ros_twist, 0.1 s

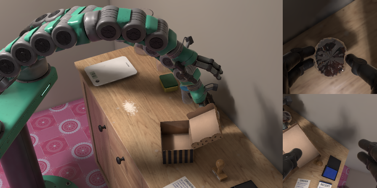R 903 -39 341, 63 21 -75, 78 -27 57, 93, tips 0 -56 146, 12 54 147, -12 54 147. L 904 127 36, 42 4 -90, 8 -100 0, 50, tips 0 34 145, 12 -32 147, -12 -33 147. Camera 1077 -1230 1234, -25 74 -62, 96 28 -6

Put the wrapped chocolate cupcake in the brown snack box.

right_twist: {linear: {x: 0.000, y: 0.000, z: 0.000}, angular: {x: 0.00, y: 0.00, z: 0.00}}
right_gripper: {position: 0.093}
right_thumb: {thumb_x: 0.000, thumb_y: 0.000, thumb_z: 0.000}
right_index: {index_x: 0.000, index_y: 0.000, index_z: 0.000}
right_middle: {middle_x: 0.000, middle_y: 0.000, middle_z: 0.000}
left_twist: {linear: {x: 0.000, y: 0.000, z: 0.080}, angular: {x: 0.00, y: 0.00, z: 0.00}}
left_gripper: {position: 0.032}
left_thumb: {thumb_x: 0.000, thumb_y: 0.000, thumb_z: 0.000}
left_index: {index_x: 0.000, index_y: 0.000, index_z: 0.000}
left_middle: {middle_x: 0.000, middle_y: 0.000, middle_z: 0.000}
